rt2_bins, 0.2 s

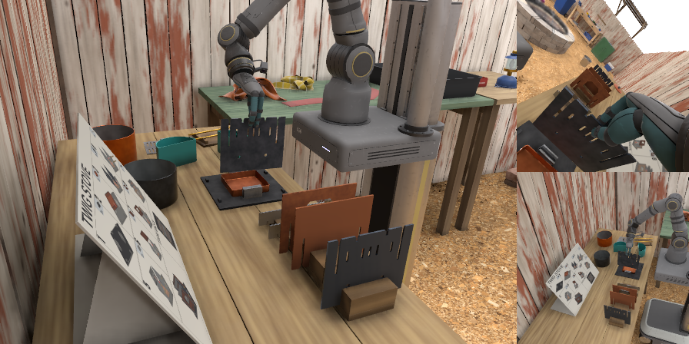R 376 110 200, 4 18 -98, 0 98 18, 0, tips 13 32 104, 18 41 105, 2 42 105. Base. Camera 717 997 497, -34 -85 -41, -93 36 3

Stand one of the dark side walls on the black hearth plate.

0 127 127 118 128 128 128 255 128 128 128 128 128 128 128 128 128 128 128 128
